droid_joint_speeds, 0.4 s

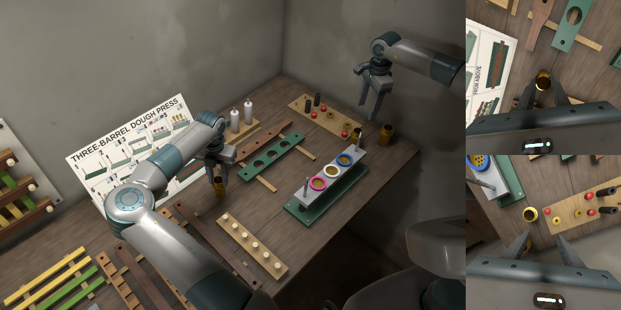R joints 108 33 -112 58 -71 88 -64, 761 -345 137, 0 0 -100, 100 -7 0, 73. L joints 104 38 -105 90 -80 84 15, 666 247 80, 0 0 -100, -56 -83 0, 37. Torso joints 582. Base. Camera -39 345 997, 65 -14 -75, -28 -96 -6

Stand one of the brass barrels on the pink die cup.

[0.00, 0.00, 0.00, 0.01, 0.00, 0.00, 0.00, 0.43, 0.19, -0.07, 0.10, 0.01, 0.15, 0.20, 0.09, 0.79, 0.000, 0.000, 0.000, 0.000]
